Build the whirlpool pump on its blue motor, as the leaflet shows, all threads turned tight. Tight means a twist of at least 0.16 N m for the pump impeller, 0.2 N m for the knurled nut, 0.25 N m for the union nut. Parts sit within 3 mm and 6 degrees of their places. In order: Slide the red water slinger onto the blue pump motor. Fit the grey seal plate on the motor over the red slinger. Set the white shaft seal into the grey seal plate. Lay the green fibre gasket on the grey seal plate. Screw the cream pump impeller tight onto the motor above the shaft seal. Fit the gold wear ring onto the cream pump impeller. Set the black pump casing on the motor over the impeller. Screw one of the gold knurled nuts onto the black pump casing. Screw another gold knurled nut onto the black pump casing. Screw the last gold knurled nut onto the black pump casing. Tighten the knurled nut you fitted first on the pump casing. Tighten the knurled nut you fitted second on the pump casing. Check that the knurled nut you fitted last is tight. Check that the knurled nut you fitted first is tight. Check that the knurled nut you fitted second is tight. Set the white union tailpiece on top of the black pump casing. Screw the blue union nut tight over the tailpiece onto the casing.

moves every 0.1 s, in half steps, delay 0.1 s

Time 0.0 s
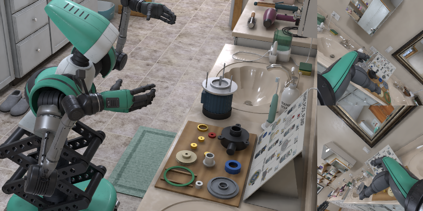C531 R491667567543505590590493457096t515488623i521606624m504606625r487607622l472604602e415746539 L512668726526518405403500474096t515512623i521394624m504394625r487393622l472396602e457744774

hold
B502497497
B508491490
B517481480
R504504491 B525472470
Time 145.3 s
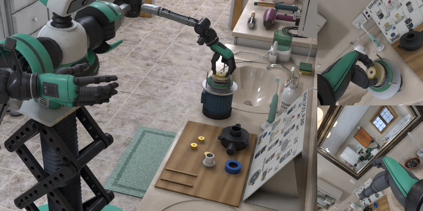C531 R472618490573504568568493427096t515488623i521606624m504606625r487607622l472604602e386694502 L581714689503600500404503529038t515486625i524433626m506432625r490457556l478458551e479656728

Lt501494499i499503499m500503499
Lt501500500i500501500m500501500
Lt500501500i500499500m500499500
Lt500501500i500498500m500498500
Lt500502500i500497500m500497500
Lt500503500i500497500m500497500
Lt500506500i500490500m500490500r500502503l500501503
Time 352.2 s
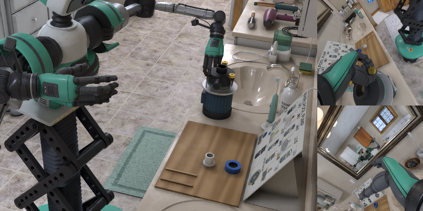C531 R472618490573504568568493427096t515488623i521606624m504606625r487607622l472604602e386694502 L564708683499600502512498599027t516474624i524432625m506431626r490459557l478459551e493653722

L496500498499394497500
L496500498499396497500r500500502l500500502
L498500499499400497500r500500502l500499503
L496500498499406497500
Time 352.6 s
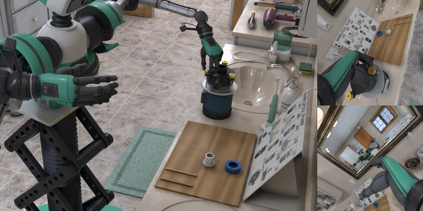C531 R472618490573504568568493427096t515488623i521606624m504606625r487607622l472604602e386694502 L563708683499600501436498577031t515477624i524430625m506430626r490459562l478461556e473646729

L497498497501412498500r500500502l500499503e467456501
L497498497501416498500r500500502
L497500497501418498500l501500501e495480498
L496500498501416498500r500500502
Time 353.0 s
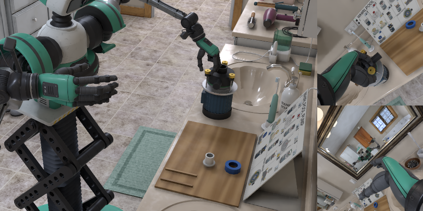C531 R472618490573504568568493427096t515488623i521606624m504606625r487607622l472604602e386693502 L563708683499600501406499534032t515477624i524430625m506430626r490459564l478460559e468640729

L500498500501416498500l501501500
L502498501501440498500r500501501
Lm501501499l500501500
L500500500502494501500
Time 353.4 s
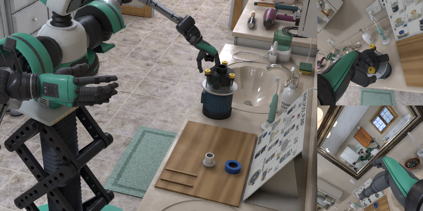C531 R472618490573504568568493427096t515488623i521606624m504606625r487607622l472604602e386693502 L563708683500600500401500487032t515477624i524430625m506430626r490460566l479461559e471640729

hold
hold
L502500501
L504500502501500498500
L504500502
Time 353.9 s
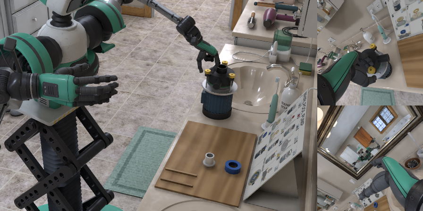C531 R472618490573504568568493427096t515488623i521606624m504606625r487607622l472604602e386693502 L563708683500600500401500486032t515477624i524430625m507430625r490460566l479461559e472640729

hold
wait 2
Lt500495500i500504500m500504500
hold
Lm500504500
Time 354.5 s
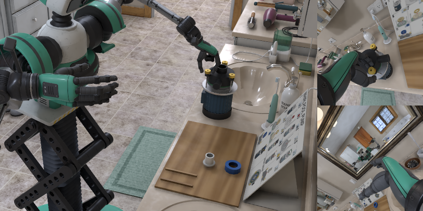C531 R472618490573504568568493427096t515488623i521606624m504606625r487607622l472604602e386693502 L563708683500600501401501486030t515476624i524431625m507431625r490460566l479461559e472640729

Lt500496500i500504500m500499500
Lt499496500
Li500504500
Lt499500500i499500500
